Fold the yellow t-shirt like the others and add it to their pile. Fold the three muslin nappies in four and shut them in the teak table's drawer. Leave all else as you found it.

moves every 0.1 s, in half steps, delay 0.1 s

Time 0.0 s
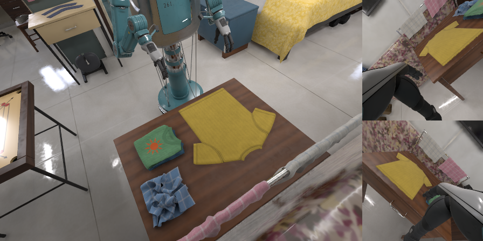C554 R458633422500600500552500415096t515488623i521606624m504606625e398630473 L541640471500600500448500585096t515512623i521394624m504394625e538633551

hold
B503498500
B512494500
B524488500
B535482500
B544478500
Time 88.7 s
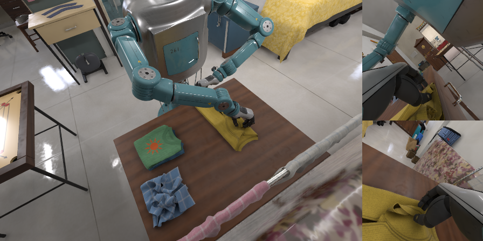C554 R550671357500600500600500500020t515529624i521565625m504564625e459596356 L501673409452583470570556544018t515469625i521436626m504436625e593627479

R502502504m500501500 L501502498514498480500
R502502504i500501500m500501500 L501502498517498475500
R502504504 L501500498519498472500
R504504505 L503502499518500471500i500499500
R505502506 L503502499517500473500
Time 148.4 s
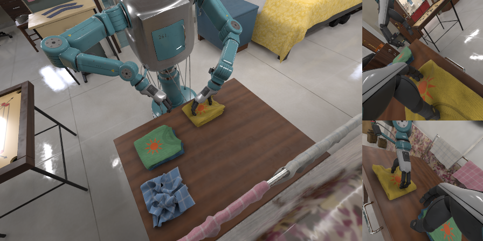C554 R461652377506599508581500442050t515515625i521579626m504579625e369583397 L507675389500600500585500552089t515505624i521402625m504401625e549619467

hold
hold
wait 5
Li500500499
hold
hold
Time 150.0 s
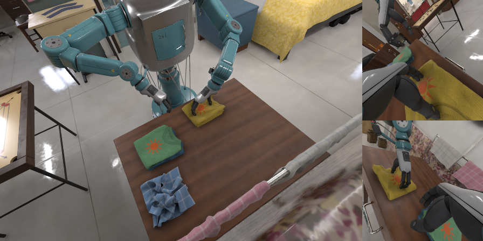C554 R461652377506599508581500442050t515515625i521579626m504579625e369583397 L507674389500600500585500552088t515505625i521401625m504401625e549619467

hold
L497504508
L494504513
L490504518t501499500i501500500
L488504518500502500500
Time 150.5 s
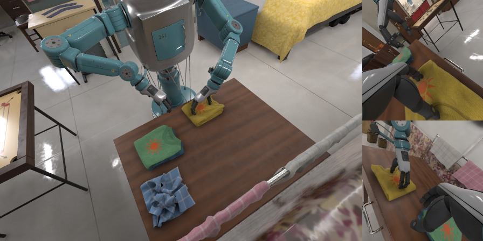C554 R461652377506599508581500442050t515515625i521579626m504579625e369583397 L507674390500600500585500552088t515505624i520402626m504401625e550620468

L488504521
L487504523
L486504524502502501500i501500499
L485504526e513502514
L485504526
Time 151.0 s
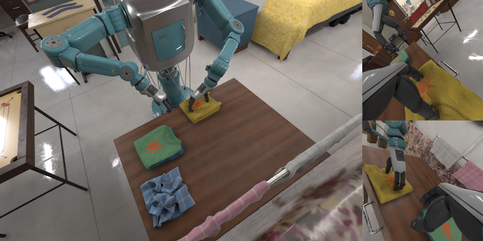C554 R461652377506599508581500442050t515515625i521579626m504579625e369583397 L503675396500600500586500551088t515504624i521402625m504401625e553621471

L486502524500502500500t502500501
L487504523
L488504521
L488504518i500500501
L491504516502502501500
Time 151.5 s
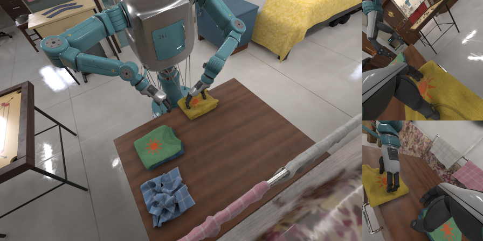C554 R461652377506599508581500442050t515515625i521579626m504579625e369582397 L500674401501600500587500550089t514505625i521402625m505401625e555622473

L496504509t503499500
Lt501498500i500504500m500502500
Lt501492502i500507501m500504500
Lt501485502i500511501m500506500
Lt501489502i500507501
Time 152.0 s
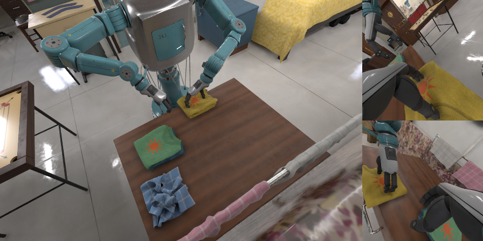C554 R461652377506599508581500442050t515515625i521579626m504579625e369582397 L499674403500600500587500549083t514503625i521406626m505404625e556622474

Lt501495500i500503500m500501500
Lt500500499i500500499
Lt500501499i500499499
hold
Lm500501500
Lt501500500
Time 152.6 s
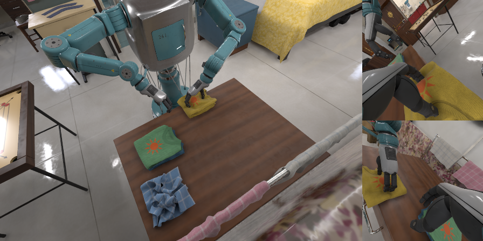C554 R461652377506599508581500442050t515515625i521579626m504579625e369582397 L499674403500600500587500549077t514500625i521409625m505407625e556622474

R500500500498500499500 L500492500t501501500
R502500501497500498500t500499500 L500476500
R502500504495502497500 L502462501
R504500505493502495500m500501500 L502456501
R503502502493500495500 L499458502t500501499i500496500m500498500
R503502502493500495500t500499500i500501500 L498464499t500504499i500493500m500494500
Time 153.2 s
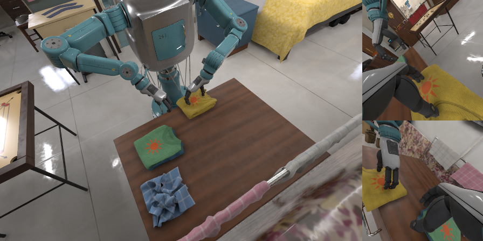C554 R462652378508600505581496441051t515514625i521579626m504580625e369583397 L499668403500600500587500549077t515501625i521409625m505407625e557620474

R504502505493502493500 L500472500499498502500
R505500506493502493500 L502480501t500501500i500499500m500499500
R505500506492502494500 L505484503499496502500t500501500i500499500m500499500
R507502505492502494500t500499500i500501500m500501500 L508486503498492503500i500500499m499500500
R507502507491502492500 L511486505497488505500i500499500
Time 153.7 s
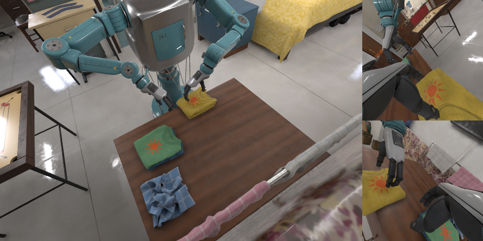C554 R463652379513599498580488441052t515513624i521580626m504580625e367585398 L499661403499600500586501551086t515504624i521403626m505403625e559617474

R507502507491502492500 L513488509495484507500t500499500i500501500m500501500
R507502507490502493500t500499500i500501500m500501500 L518488510494482508500
R510500507490502493500 L519488511493478510500e528502537
R510502510491502492500t500499500 L523490513492474509500
R512502511490502490500t500499500i500501500m500501500 L523492516490472510500t500499500i500501500m500501500
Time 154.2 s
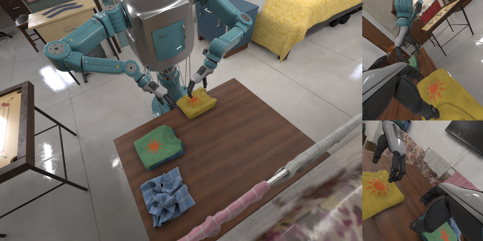C554 R466652380520597489577478441054t515512625i521581625m504582625e367589398 L503657405493600494577509563085t515503624i521403625m504403625e565618481

R512502511490502490500t500499500 L525492517489470512500
R512502511490502490500 L526494515488470511500t500499500i500501500m500501500
R512504511490504490500t500499500i500501500m500501500e511514495 L525496517486470510500t500499500m500501500
R513504509490504490500e512512494 L525496517486468510500t500499500i500501500m500501500
R513504509490502490500t500498500i500501500m500501500 L525498517484470509500m500502500
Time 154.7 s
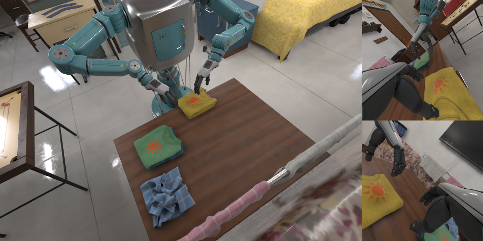C554 R469653382527594480574466442056t515511625i521582625m504582625e368593398 L509655408487597481556523580082t515502624i521405625m504404625e571622494

R514502512491502489500t500499500m500501500 L521498515485472507500t500499500i500501500m500501500
R514502512491502489500t500499500i500501500m500501500 L519500515485474507500i500501500m500501500
R514504512491502489500t500499500i500501500m500501500 L517500514487474505500t500499500i500501500m500501500
R515504513491504489500i500502500m500501500 L515502513485476504500i500501500
R515504513491504489500m500501500 L514502512485476504500t500499500i500501500m500501500
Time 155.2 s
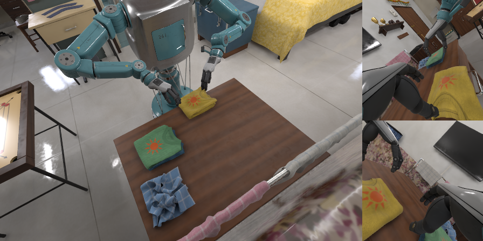C554 R473653385536589471569454444059t515510625i521584625m504584625e371598397 L515654412487593465532537587080t515500624i521406625m504406625e571630508

R518504512492502490500t500498500m500502500 L514502512483478503500i500501500m500501500
R518504512492502490500 L514502512484478501500t500499500i500501500m500501500
R517504514491502489500i500501500 L514502512484478501500i500501500m500501500
R517504514491502489500t500499500i500502500m500501500 L512502511484478501500t500499500i500501500m500501500
R519504515491502492500 L512504511484480501500i500501500m500501500
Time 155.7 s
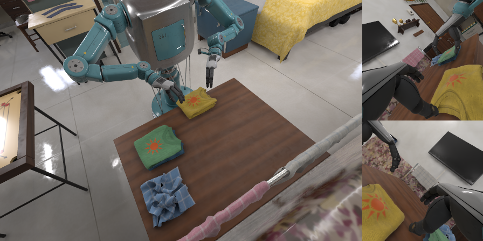C554 R478654388543582463562443446062t515508625i521585626m504586625e376604396 L519654414493586450513550586077t516499624i521407625m504407625e564640520

R519504515491504492500t500498500m500501500 L510504510484480501500t500499500i500501500m500501500
R519504515492504490500m500501500e529524496 L510504510484480499500i500501500m500501500
R519504515492502490500i500501500m500501500 L509502508484480499500t500499500i500501500m500501500
R519504515491502492500m500501500 L509502508485482497500m500501500
R517506517493502493500t500499500m500501500 L509504508487482498500t500499500i500501500m500501500e455524527
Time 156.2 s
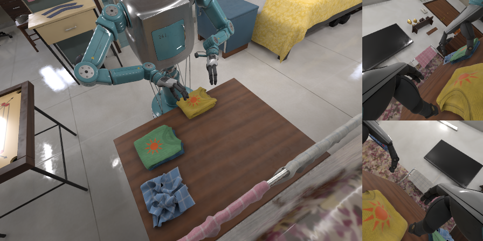C554 R483654392549575456555434450066t515506625i522587626m504587625e383611395 L522655417502578438497562578075t516498624i521409625m504408625e553648529

R517506514493502493500m500501500 L507504507487484498500m500501500
R517504514493502493500i500501500m500501500 L507504507487484498500t500499500i500501500m500501500
R517504514493502493500 L505502506487486498500m500501500
R515502513495502494500t500499500m500501500 L505504506488486496500t500499500i500501500m500501500
R515504513495502494500 L505504503489488498500
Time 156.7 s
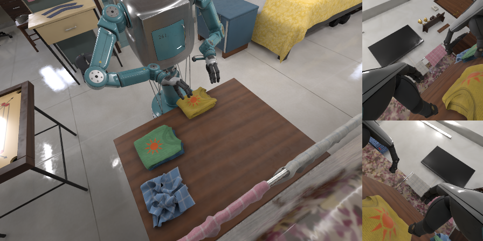C554 R488655395553568450550427454067t515506625i522588626m504588625e389618396 L525655418513570430487571569072t516497624i521410625m504409625e540654536

R514502512495502494500i500501500m500501500 L505502503489488498500m500501500
R513504509495502494500 L504502505489490498500
R512502508496502495500 L504502505491490496500
R508502506
R504500505498500499500 L500502500498496499500
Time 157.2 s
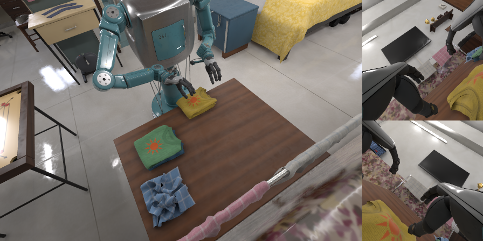C554 R492656398556563446545422456069t515505625i522589626m504589625e394623398 L526656419522563425482578560071t516497624i521410625m504410625e527657540

L500502500
hold
hold
B499499500
B490495500
R498500499 B476489500
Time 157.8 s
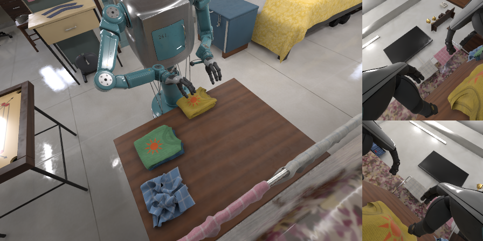C554 R492656398556562445545422457069t515505625i522589626m504589625e395624398 L527656419523562425482578559071t516497624i521410625m504410625e525658541

B462483499
B454480499
B454480500
B461482500
B472487500
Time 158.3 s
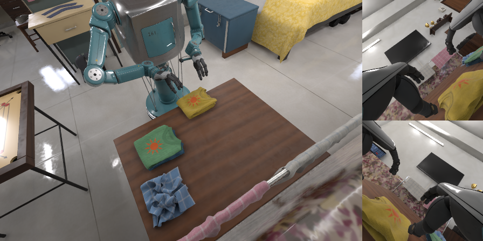C554 R474656411556562445544422457069t515505625i522589626m504589625e377624410 L508656432523562425482578559071t516497624i521410625m504410625e507657553

B487494500
hold
hold
hold
hold
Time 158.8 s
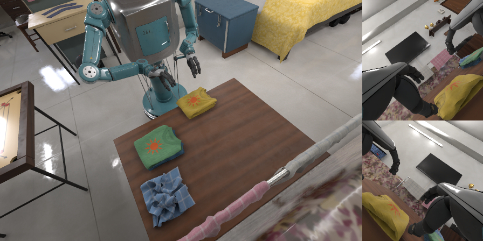C554 R468656415556562445545422457069t515505625i522589626m504589625e370624415 L502656436523562425482578560071t516497624i521410625m504410625e500658557

hold
hold
R499512502 L500510500
R499522502 L501522503
R499532502 L501532503
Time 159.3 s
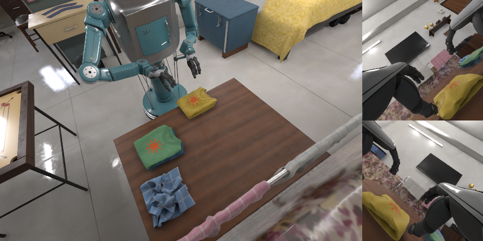C554 R467658415556562445544422456069t515505625i522589626m504589625e370624415 L502657436523562425482578560071t516497624i521410625m504410625e500658557

R501536503 L501536503
R501538503 L501538503
R501538503e510512507 L501538503
R501540503 L499540502e469500503
R503536502 L500538500e480500501
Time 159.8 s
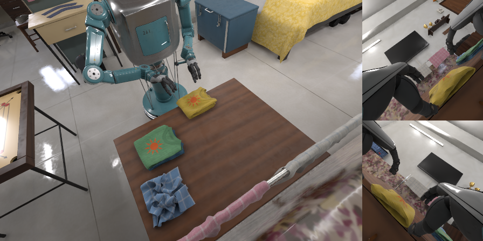C554 R467667416556562445544422457069t515505625i522589626m504589625e371628418 L502667437523562425482578559071t516497624i521410625m504410625e492658560

R503532502 L500534500e488502499
R504528501 L501528498e495502497
R511526495 L504524491e511502491
R515520489 L507520483e525504481
R519516484 L509516480e522504479
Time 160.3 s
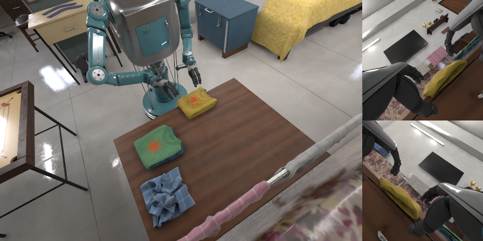C554 R469675415556562445544422457069t515505625i522589626m504589625e374632419 L502675436523562425482578559071t516497624i521410625m504410625e490658559

R516510484 L508512478
R510504490 L505506486
hold
hold
hold
R500500500
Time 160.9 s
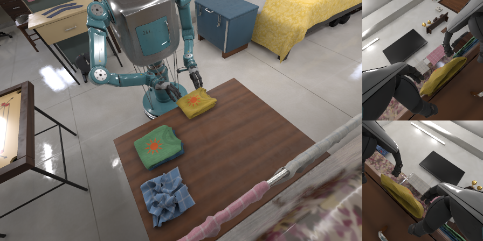C554 R472677413556562445544422457069t515505625i522589626m504589625e377632419 L504677432523562425482578559071t516497624i521410625m504410625e493659555

hold
R501500503
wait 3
R505502496 L502500494t500499500i500501500m500501500
R508502491 L502502487m499500500e515502489
R514502487t501505500i499497500m500498500 L502502482t500494500i500504500m500502500
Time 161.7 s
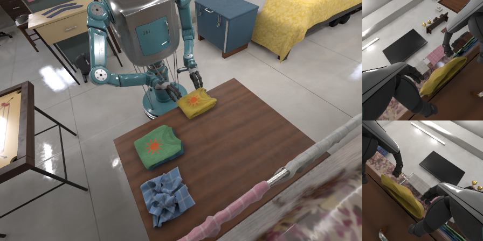C554 R473677413556562445545422457069t515505625i522589626m504589625e377632420 L504677431523562425482578559070t516496624i521411625m504411625e493659554

R516502487t500501500i499498500 L505502479t499497500i500502500m500502500
R517502485t500503500i500498500 L503502478t500493500i500504500m500503500e509502477
R516502484t500509500i500494500m500496500 L504502476t500499500i500501500e517500475
R517502485t500502500i500498500m500499500 L504502476e520500475
R517502485t501507500i500495500m500496500 L503502478m500501500e518500478
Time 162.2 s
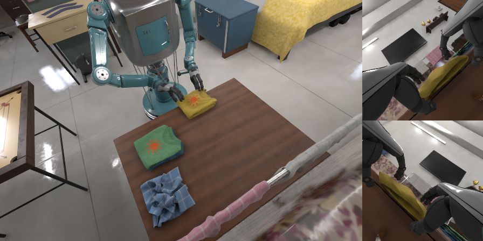C554 R477677409556562445545422457058t515512625i521584626m504586625e380632419 L505677426523562425482578559061t515491624i521415625m504414625e496660549

R515502489t500496500i500502500m500499500 L504502481
R511500491m500501500 L503502485
R506500495m500501500 L501500491
Rm500501500
L500500500
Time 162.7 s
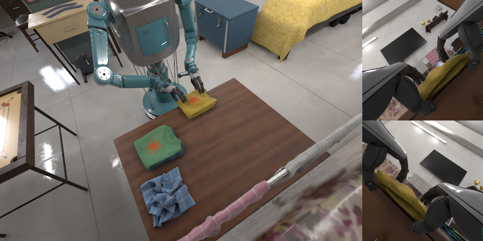C554 R480678406556562445544422457061t515509625i521585626m504585625e382632419 L505678422523562425482578560062t515492624i521414625m504414625e498660544

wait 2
R502500497 L503500495i500501500e509498494
R507500493 L505500489t500499500m500501500e515498489
R511500491t500504500i500497500m500498500 L507500486e513498485
R512502489t500501500i500499500m500499500 L507502483i500501500
R510500490t500504500i500497500m500498500 L506500485
